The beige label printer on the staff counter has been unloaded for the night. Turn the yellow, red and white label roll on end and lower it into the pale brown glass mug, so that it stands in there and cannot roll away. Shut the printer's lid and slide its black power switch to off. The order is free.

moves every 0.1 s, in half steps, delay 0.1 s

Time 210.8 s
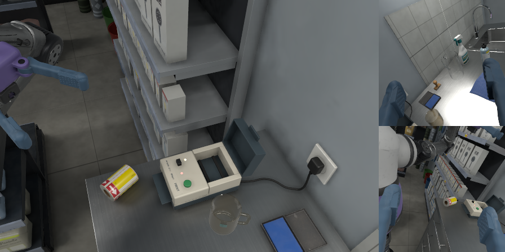C549 R421611222492509599599488509100e376668157 L458576317588518455454509412100e409613407

hold
L508508506499498503500
L522518516501492508495
L542532530501486515500
L560548545499478522494
L571556552498474526500
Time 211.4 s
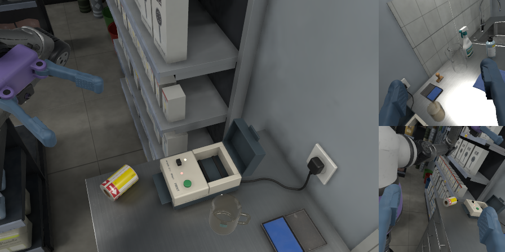C549 R421611221492509599599488509100e376668157 L465581322589525462460505409091e413616406

L576560554499472528494
L574560555499472528500
L572562555501472527494
L573562557501472527500
L573560557499472528500
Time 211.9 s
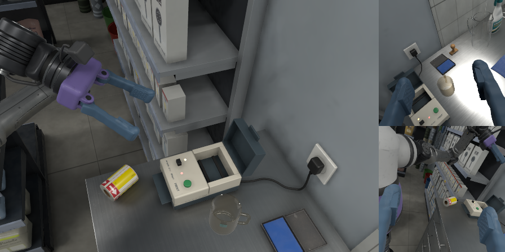C549 R421611222492509599599488509100e376668157 L487600338585550486486496401077e426629400

L572560555498472526500e496488506
L572560555500472525500e519506489
L572560555500472525500
L573562553499472528497
L571562554499472528500
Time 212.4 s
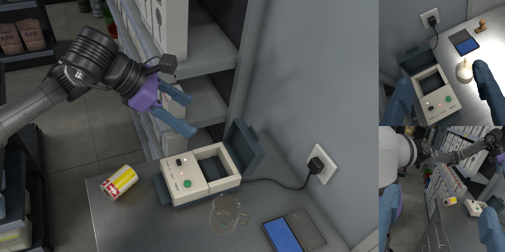C549 R421611222492510599599488509100e376668157 L507617353570571506514495401077e432633395

L571560552500474525500
L571560552502476523500
L571560552500478519497
L573562551500484513500
L575562550500492506500
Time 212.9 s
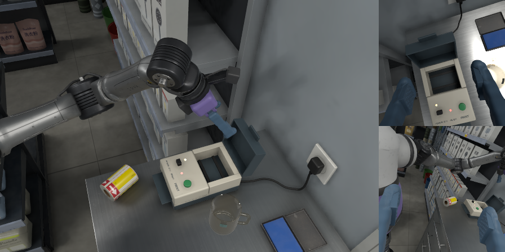C549 R421612221492509599599488509100e376668157 L527634367551584518534499406074e443637386

L575562550
L572562549
L560554539
L543540527
L527522516
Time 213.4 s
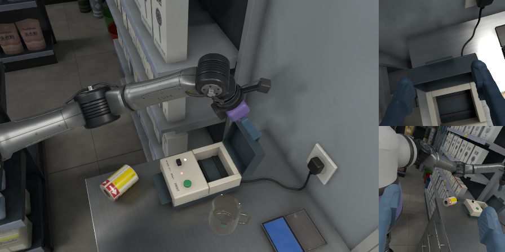C549 R421611222492510599599488509100e376668157 L543648378550585518535500406074e446639382

hold
hold
L501500502502500499496
L505510502
L510520503500500500492
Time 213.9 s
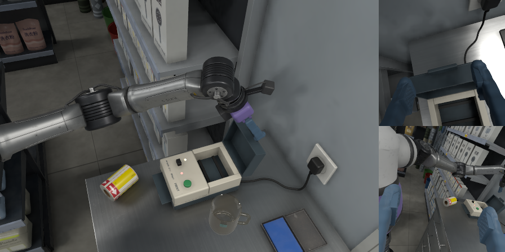C549 R421611222492509599599488509100e376668157 L546651380550584519535500406070e447640380

L517532507
L522538509
L517534507
L512522504
L505512502
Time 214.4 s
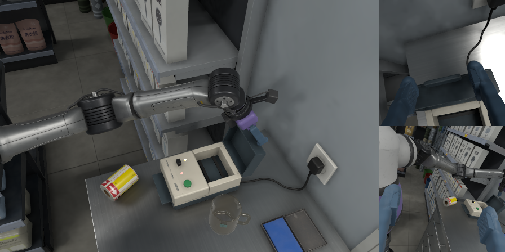C549 R421611222492509599599488509100e376668157 L550659381550584519535500406066e448641378

L503504501
hold
L500498500500500500482
hold
hold
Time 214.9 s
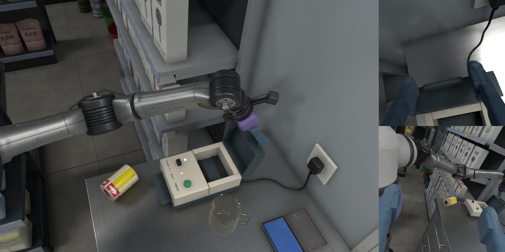C549 R421611222492509599599488509100e376668157 L551660382550584519535500406056e448642378

hold
L497500499
L485496493499500498500
L468490488501500497497
L447490480501500497500
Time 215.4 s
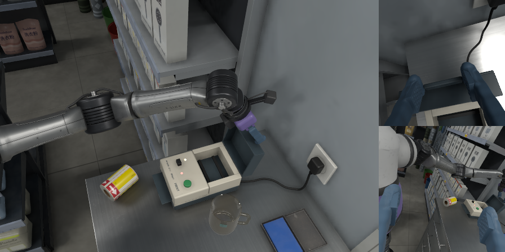C549 R421611222492509599599488509100e376668157 L548658381552584519535500406050e447642380

L430494474501500496500
L420508471501500497500
L420522471501500497500
L423534472501500497500
L427546472501500497500
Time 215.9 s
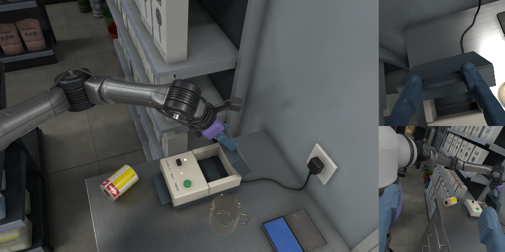C549 R421611221492509599599488509100e376668157 L528658373557580521535500406050e431638396

L434556474501500497500
L441564476501500497500
L453562480501500497500
L465556485
L480540490501502502500
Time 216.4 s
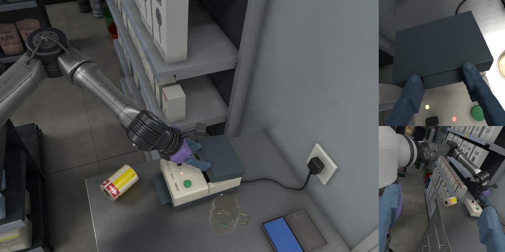C549 R421611222492509599599488509100e376668157 L513673368560577523536500407050e418615404

L487524494500502500510
L494510496500500500500
L494508496
hold
hold
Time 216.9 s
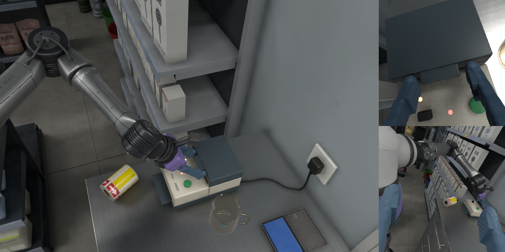C549 R421611222492509599599488509100e376668157 L510678366560577523535500406060e418615404

hold
hold
L485492494
L469484490500500500496
L471488491498500505500
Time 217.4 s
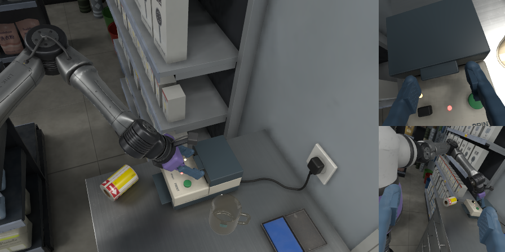C549 R421611222492509599599488509100e376668157 L507676365560576523535500406060e416611404

L483500493496500512460
L490506497496500512460
L492506496496500512462
L490502497496500512500
L490504497497500510500
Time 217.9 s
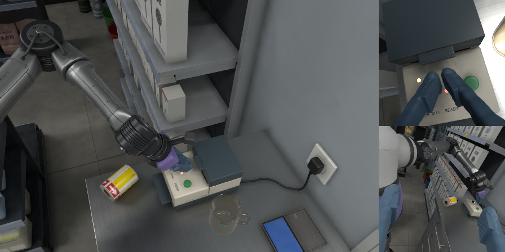C549 R421611222492509599599488509100e376668157 L504677364552583520535500406000e416610404

L496512499498500505500
L499520503
L498522507
L496518512
L493510517
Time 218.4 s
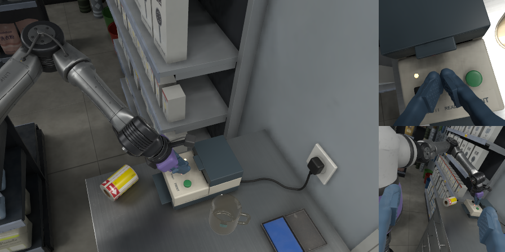C549 R421611222492509599599488509100e376668157 L502681365549585518535500406000e416611404

L492504520
L493500517
L496500512
L498500507
L499500503
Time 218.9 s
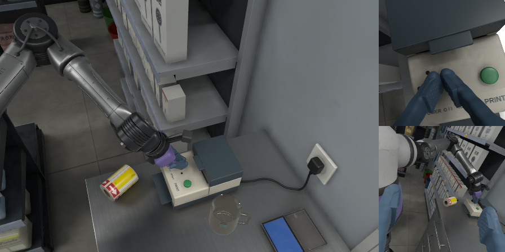C549 R421611222492509599599488509100e376668157 L501682369550585518535500406000e414606403

hold
hold
L497490499498496505500
L495476498493492511500
L488460496487488517500
L482448496483484525540
